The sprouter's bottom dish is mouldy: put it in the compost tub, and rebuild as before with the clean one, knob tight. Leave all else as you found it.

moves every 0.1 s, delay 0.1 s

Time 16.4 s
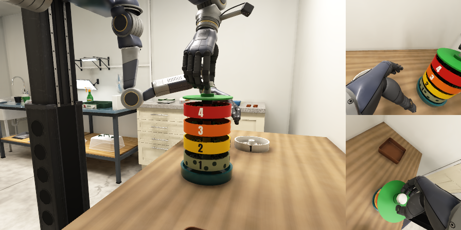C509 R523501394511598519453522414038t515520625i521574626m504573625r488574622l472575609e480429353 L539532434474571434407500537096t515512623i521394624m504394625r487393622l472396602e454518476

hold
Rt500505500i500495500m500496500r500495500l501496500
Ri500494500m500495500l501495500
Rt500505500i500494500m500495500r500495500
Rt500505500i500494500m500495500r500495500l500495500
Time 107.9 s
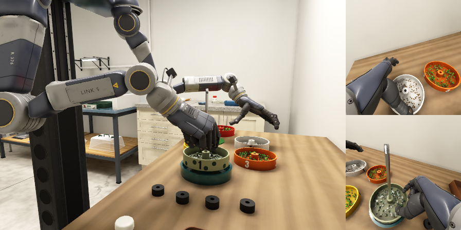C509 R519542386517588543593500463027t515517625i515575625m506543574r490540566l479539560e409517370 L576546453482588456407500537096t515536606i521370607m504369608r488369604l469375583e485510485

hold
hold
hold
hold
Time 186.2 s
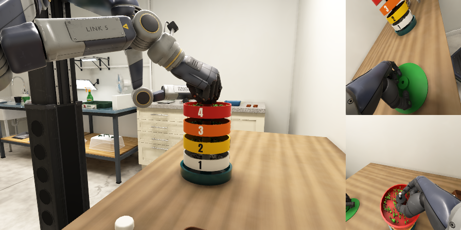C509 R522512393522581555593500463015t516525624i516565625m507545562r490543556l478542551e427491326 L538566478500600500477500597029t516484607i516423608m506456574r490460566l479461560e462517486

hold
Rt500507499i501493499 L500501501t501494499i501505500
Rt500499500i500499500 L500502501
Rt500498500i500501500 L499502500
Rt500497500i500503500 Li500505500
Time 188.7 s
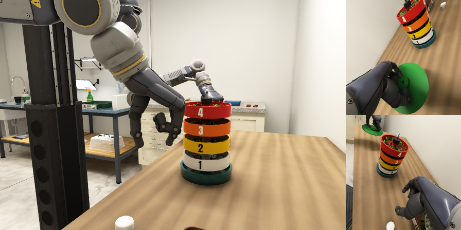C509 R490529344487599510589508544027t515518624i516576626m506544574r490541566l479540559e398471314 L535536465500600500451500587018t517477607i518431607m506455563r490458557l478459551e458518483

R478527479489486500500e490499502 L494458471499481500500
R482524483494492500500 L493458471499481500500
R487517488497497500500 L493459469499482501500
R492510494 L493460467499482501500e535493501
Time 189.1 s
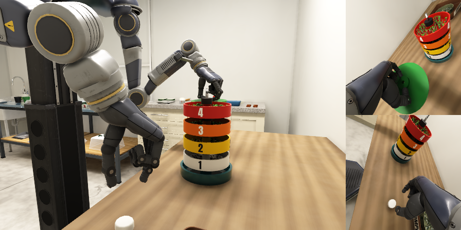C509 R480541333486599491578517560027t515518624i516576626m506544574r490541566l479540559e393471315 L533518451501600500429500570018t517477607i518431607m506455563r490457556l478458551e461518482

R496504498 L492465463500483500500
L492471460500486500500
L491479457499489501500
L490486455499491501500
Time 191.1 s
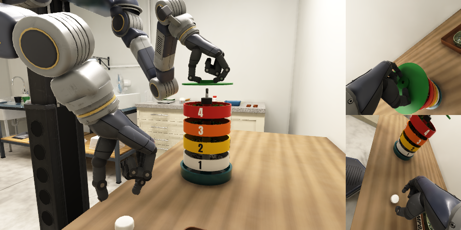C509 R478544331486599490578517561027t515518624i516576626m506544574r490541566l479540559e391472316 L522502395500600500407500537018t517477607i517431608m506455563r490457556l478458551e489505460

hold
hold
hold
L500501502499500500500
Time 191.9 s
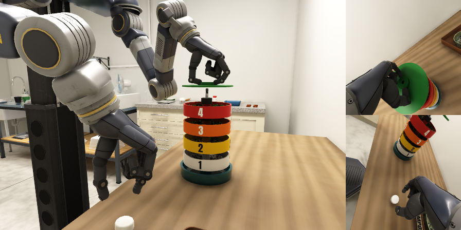C509 R478544332486599490578517561027t515518624i516576626m506544574r490541566l479540559e391472316 L522504395499600499407499537018t517477607i517431608m506455563r490457556l478458551e487506461

L500504502
L500502501
hold
hold
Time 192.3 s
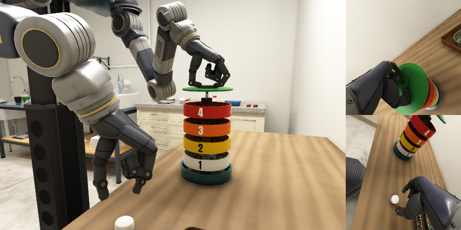C509 R478544332486599490578517561027t515518624i516576626m506544574r490541566l479540559e391472316 L523506395499600499407499537018t516477607i517431608m506455563r490457556l478458551e486507462

hold
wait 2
L500499503
hold
L499500502
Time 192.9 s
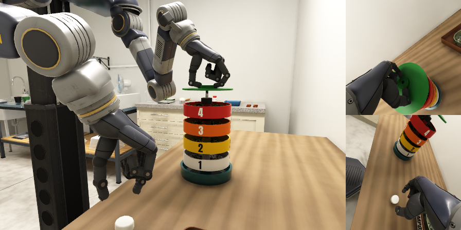C509 R478544332486599490578517561027t515518624i516576626m506544574r490541566l479540559e391472316 L523506395499600499407499537018t516477607i517431608m506455563r490457556l478458551e486507462

hold
hold
L499502502
L499504502
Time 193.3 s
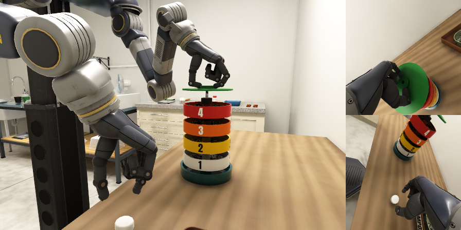C509 R478544332486599490578517561027t515518624i516576626m506544574r490541566l479540559e391472316 L523506395499600499407499537018t516477607i517431608m506455563r490457556l478458551e486507463

L499506501
L500506501
L500504502
hold
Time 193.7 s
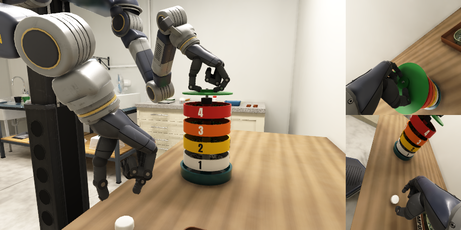C509 R478544332486599490578517561027t515518624i516576626m506544574r490541566l479540559e391472316 L523509395499600499407499537018t516477607i517431608m506455563r490457556l478458551e485508464

hold
L499499501
hold
Rt500497501i500505501m499500504r500499501
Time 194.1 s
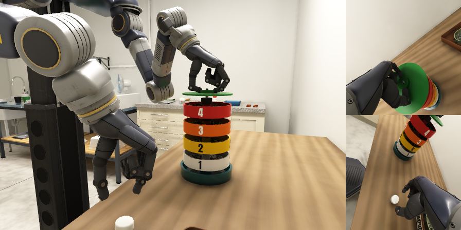C509 R478544332486599490578517561027t515518624i516576626m506544574r490541566l479540559e391472316 L523509395499600499407499537018t516477607i517431608m506455563r490457556l478458551e484509464

Rt500488502i501515502m499502521r500496511l501498506
Rt500478500i504523500m498522542r498511540l501499525
Rt500475498i504521498m498555545r496541554l497522546
Rt500481497i504516497m499554530r497569541l490556540
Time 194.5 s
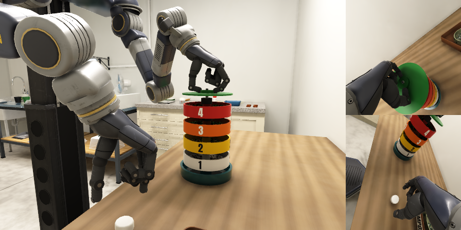C509 R478544332486599490578517561056t515503626i518594627m505552606r490540592l481536575e391472316 L523509395499600499407499537018t516477607i517431608m506455563r490457556l478458551e484509464

Rm500542510l491560520
Rm500519500r501526501l496545498
Ri501501500m500508499r501510498l501517494 Lt501497498r500500501l500500501
Rl501507497
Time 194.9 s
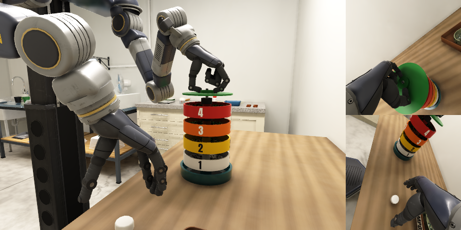C509 R478544332486599490578517561096t515488623i521606624m504605626r487603622l471599605e391472316 L523509395499600499407499537018t516477607i517431608m506455563r490457556l478458551e484509464

Rt500508501i500497501m500497500r500498499l500501500 Le503499502
R500502501t500517501i500489501m500488500r500488500l500494503 L499501501
R500507501t500516501i500488501m500487500r500488500 L499503501
R499512502t500513500i500489500m500488500r500488500l501490505 L499505502
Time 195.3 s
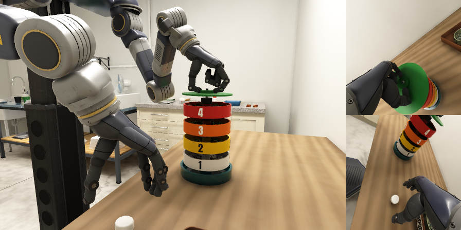C509 R478545332486599490578517561084t515499624i521598626m504599625r488598622l472598606e391473316 L522510395499600499407499537018t517477606i517431608m506455563r490457557l478458552e485508464

R500515502t500513500i500491499m500488500r500488500l500487502 L500505502
R500515501t500507500i500490500m500488500r500488500l500488501 L500503501
R499514501t500508500i500489500m500488500r500489500l500494500
R499514501i500499500m500501500r500497500l500501500
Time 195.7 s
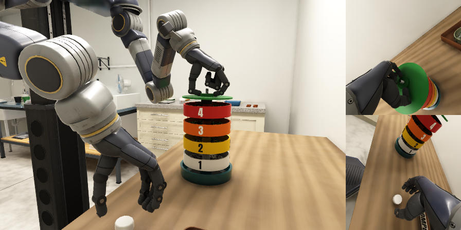C509 R478551332486598490578517561057t515512624i521585625m504584625r488583622l473582609e392476317 L523512395499600499407499537018t518477606i517431608m506455563r490457557l478458552e484509465

R500513501t500510499i500499500m500501500r500499500l500501500
R500511501t500502500i500496500m500497500r500498500l500497500e504503500
R499508502t500503500i500495500m500495500
R499504501t500497501i500498500m500498500
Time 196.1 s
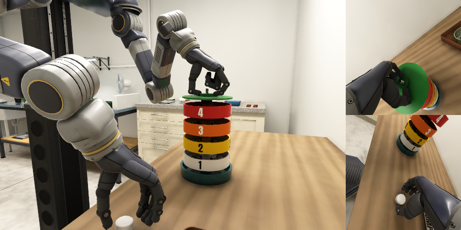C509 R478557332486598490578517561047t515519624i521580626m504581625r488580622l473581609e393479318 L523512395499600499407499537018t518477606i517431608m506455563r490457557l478458552e484509465

Rt500501500i500499500m500499500
Rt500498500i500498500m500498500
Ri500498500
Rt500502500i500497500m500497500r500497500l500496500 Lt499498499i500504498
R500500501t500504500i500495500m500495500r500495500l500495500 Lt500499500i500502500
R500502501i500495500m500495500l500495500 Lt500501500i500499500
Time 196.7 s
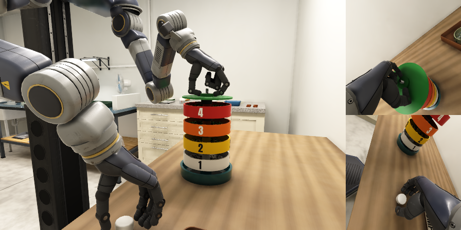C509 R478558332486599490578517561045t515517624i521577626m504577625r488578622l473579609e393479318 L522512395499600499407499537018t518477606i517431608m506455563r490457557l478458552e484509465

Rt500504500i500494500m500495500r500495500l500495500 Lt500502500i500498500
Rt500504500i500494500m500495500r500495500l500495500 Lt500504500i500497500
Ri500494500m500495500r500495500l500495500 Lt499504500i499496500
Rt500504500i500494500m500495500r500495500l500495500 L499499502t498506500i499494500m500501504r500502503l501502502
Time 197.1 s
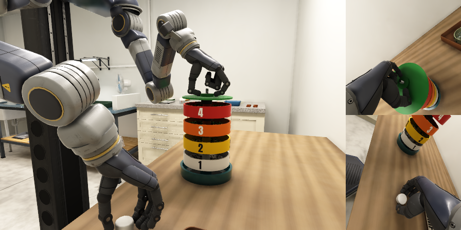C509 R478559332486599490578517561034t515522624i521570626m504571625r488571622l473572609e394479318 L523512395499600499407499537022t518479607i517429608m506455563r490457557l478458552e484509465

Rt500504500i500494500m500495500r500495500l500495500 L499494502t499503500m500500506r500501503l500501503
Rt500499500i500499500m500495500r500495500l500495500 L499488502m500500506r500503505l501502505
Rm500495500r500495500l500495500 L500479503m500500506r500503504
Rt500507499i500495499m500499500r500494500l500495500 L502473507498500500500m500501505r500502504l500500503
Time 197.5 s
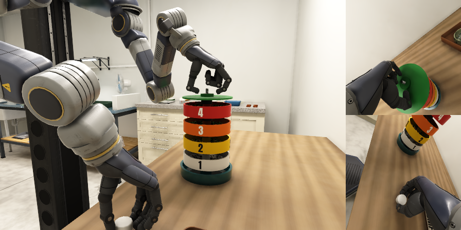C509 R478559332486599490578517561027t515524625i521566626m504566626r488565622l472566609e394479318 L522509395499600499407499537029t516484607i516423608m506455569r490459560l478460555e485508464

Rt501520495i500489497m500498498 L507476521494500502500m500501504l500500502
R499499502500499500500t502523494i500488497m500498498 L513484537491500504500l500500502
R499494502500497500500t502522494m500495498 L517490546489500505500r500499502
R500488502499494500500t503522494i499486496m500493498 L518494548487500505500
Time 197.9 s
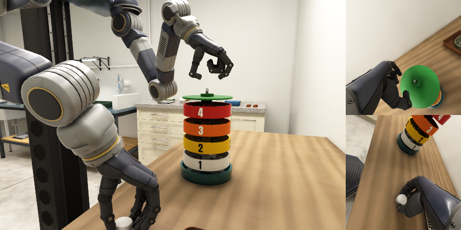C509 R478559332486599490577517561024t515526624i521565626m504566625r488560622l472562609e394479318 L526499404496599491407500537029t516484607i516423608m506456574r490461564l478460558e487508466

R501479503500489500500i499484494m500492497r500499500l500499500 L518499546486500505500
R502472505500484500500t503522493 L517506544486500506500
R506464511500478500500i499483495m501492497 L514517536485500507500
R510458517501473500500t503524492e525479486 L510528528484500507500
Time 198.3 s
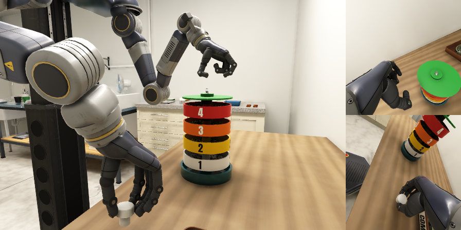C509 R479550333488598487566517573023t515527624i522565626m504566625r488559622l472561609e395475316 L533499423488595470407500537029t516484607i516423608m506457574r490460566l478460559e479513476

R512455520501471500500t503527491i498482494m501491497e531476486 L507536521484500506500
R513454521501470500500t503529489i498480492m500490496e535477488 L505541516484500506500
R512454521501470500500e537478491 L504541513484500506500
R512454520501470500500e539477494 L504538511486499505500
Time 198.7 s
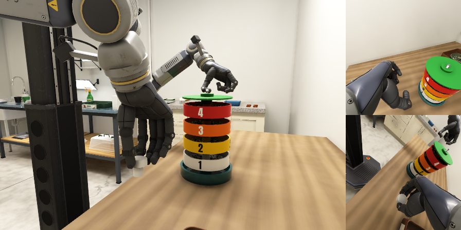C509 R484531341495599485529516594023t515527624i521565626m504566625r488558622l472560609e408465310 L537514432478583448407500538029t516484607i516423608m506457574r490460566l478460559e462517480

R513453520501469501500e541476497 L502528508490499504500
R513454520501469501500e544476501 L500517506494500503500
R513455521501469500500e544477505 L500508503497500501500
R514456522501469500500e545477509
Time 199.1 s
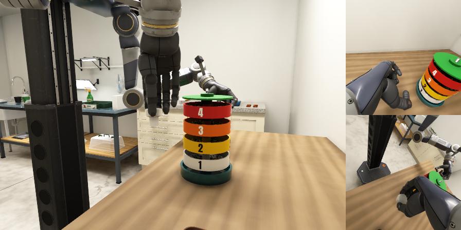C509 R490510349502599485482515597023t515528624i521565626m503566625r488558622l472560609e425455309 L538526434474571435407500537029t516484607i516423608m506457574r490460566l478460559e455518480

R517461526501468500500e550479515
R519468530500467500500e552474520
R521478532500467501500e550471526
R523487533500469501500e547471531
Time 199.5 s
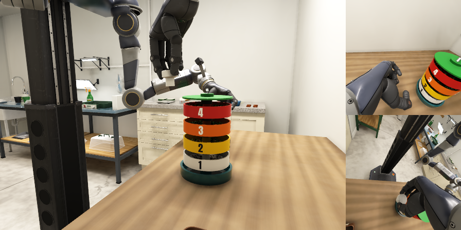C509 R498493361509599489437514577023t515528624i521565626m503566625r488558622l472560609e446444315 L538527435474571434407500537029t516484607i516423608m506457574r490460566l478460559e455518480

R524495535500471500500e544475536
R523501535500473500500e542484540
R523505535500474500500e540496543
R524507534501475500500e536501545
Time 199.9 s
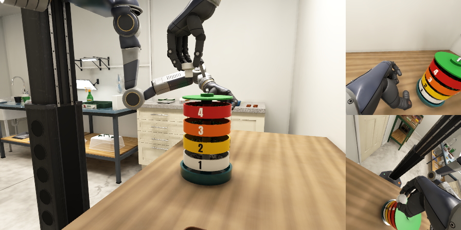C509 R509490376511599494410513541023t515528624i521565626m503566625r488558622l472560609e466434331 L538527435474571434407500537029t516484607i516423608m506457574r490460566l478460559e455518480

R522508532501476500500
R519506529500478500500
R514504522500484500500
R508502514500490500500
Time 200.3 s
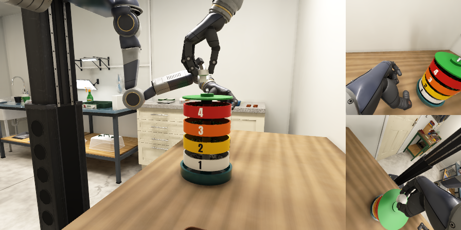C509 R519493391511599499401511506023t515528624i521565626m503566625r488558622l472560609e479435350 L538527435474571434407500537029t516484607i516423608m506457574r490460566l478460559e455518480

R502501505500495499500
R499500500
hold
hold
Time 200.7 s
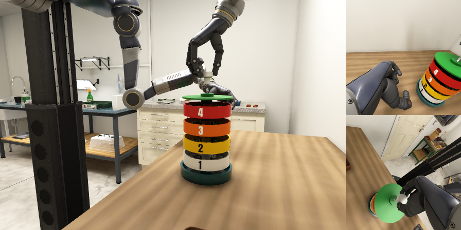C509 R522494395512599500401512496023t515528624i521565626m503566625r488558622l472560609e482436356 L538527435474571434407500537029t516484607i516423608m506457574r490460566l478460559e455518480

hold
hold
hold
hold
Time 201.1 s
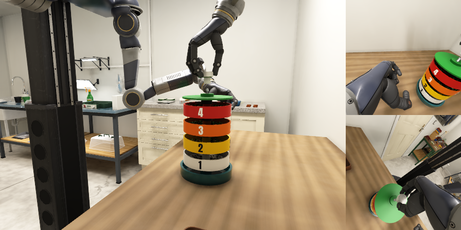C509 R522494394512599501401512496023t515528624i521565626m503566625r488558622l472560609e482436356 L538527435474571434407500537029t516484607i516423608m506457574r490460566l478460559e455518480

R498500498 L498500498
hold
L498499499
hold
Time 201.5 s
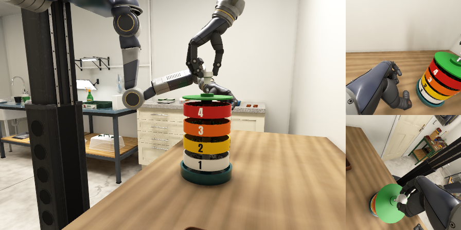C509 R522494394512599501401512496023t515528624i521565626m503566625r488558622l472560609e482436355 L538527434474571434407500537029t516484607i516423608m506457574r490460566l478460559e455518480

hold
R498503500
R499506499
R499507499
R499507500e501502502
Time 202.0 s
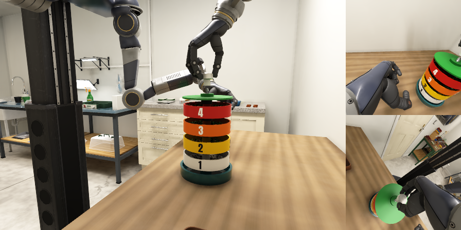C509 R522496394512599500401512496023t515528624i521565626m503566625r488558622l472560609e482437355 L538527434474571434407500537029t516484607i516423608m506457574r490460566l478460559e455518480

R498506500e501499502
R498505500e501500502
R498503500500500500500e501504501
Re501503501
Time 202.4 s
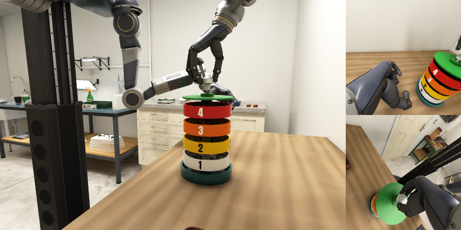C509 R522499394512599500401512496023t515528624i521565626m503566625r488558622l472560609e482437355 L538527434474571434407500537029t516484607i516423608m506457574r490460566l478460559e455519480

hold
Rt502528490i499479492m501489496
hold
R499502500
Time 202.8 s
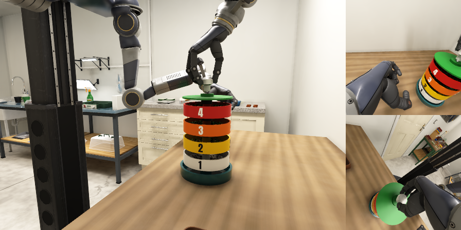C509 R522499394512599500401512496023t515528624i520565626m503566625r488558622l472560609e482438355 L538527434474571434407500537029t516484607i516423608m506457574r490460566l478460559e455518480

R499504500
hold
hold
R499502500
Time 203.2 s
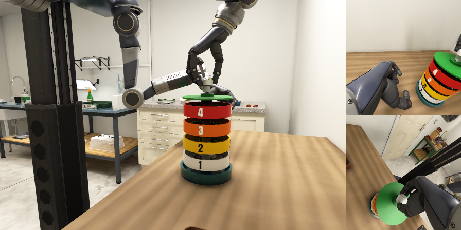C509 R522499394512599500401512496023t514527624i520565626m503565625r488558622l472560609e482438356 L538527434474571434407500537029t516484607i516423608m506457574r490460566l478460559e455518480

Re501510500
Le503500501
R499502500500503500500 L499500500
R499502500500513500500
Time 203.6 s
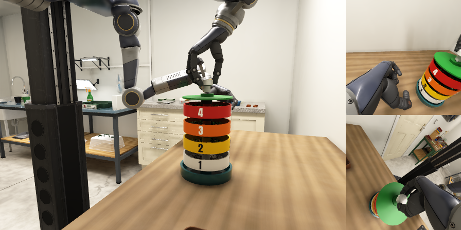C509 R522500394512599500401512497023t514527624i520565626m503565625r488558622l472560609e482441355 L538527434474571434407500537029t516484607i516423608m506457574r490460566l478460559e455518480

R498502501500526500500
R498502501500542499500
R498502501500553499500e485509469
R498502501500557500500
